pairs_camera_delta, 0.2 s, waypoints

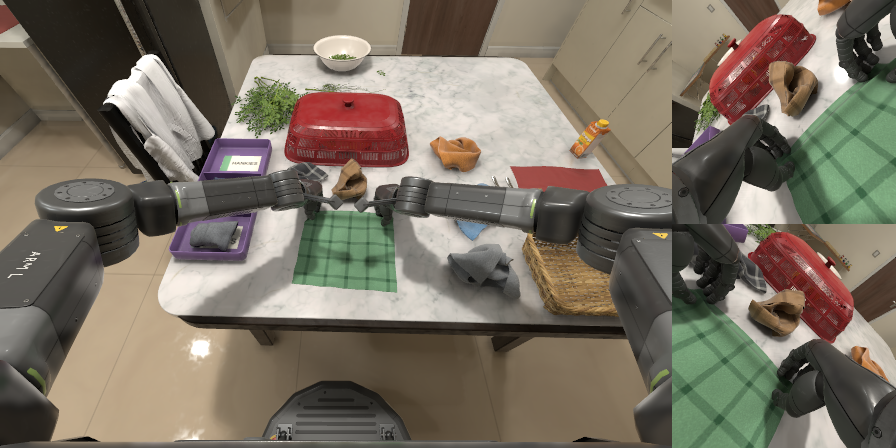R 124 -19 795, 0 58 81, -16 -80 58, 22, tips 15 29 124, 21 64 125, 4 67 125, -13 64 122, -28 65 110. L -61 -32 806, 0 58 81, -26 79 -56, 14, tips 16 -35 123, 21 -62 124, 4 -65 125, -13 -62 122, -28 -64 109. Base. Head 0 52. Camera 641, 0 -60 -80

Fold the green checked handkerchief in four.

R: position x=+0 y=+1 z=+2 rotation rx=+0.0 ry=+0.1 rz=+0.0 grip=-14 thumb thumb_x=+1 thumb_y=+12 thumb_z=-3 index index_x=-1 index_y=-6 index_z=-1 middle middle_x=+0 middle_y=-3 middle_z=-1 ring ring_x=+0 ring_y=-2 ring_z=+0 little little_x=+0 little_y=-2 little_z=+0 | L: position x=-1 y=+3 z=+3 rotation rx=-0.3 ry=-0.2 rz=+0.1 grip=+8 thumb thumb_x=+0 thumb_y=+5 thumb_z=+2 index index_x=+0 index_y=-3 index_z=+1 middle middle_x=+0 middle_y=+0 middle_z=+1 ring ring_x=+0 ring_y=-2 ring_z=+0 little little_x=+1 little_y=-2 little_z=+0 | head pan=-0.1 tilt=-0.1
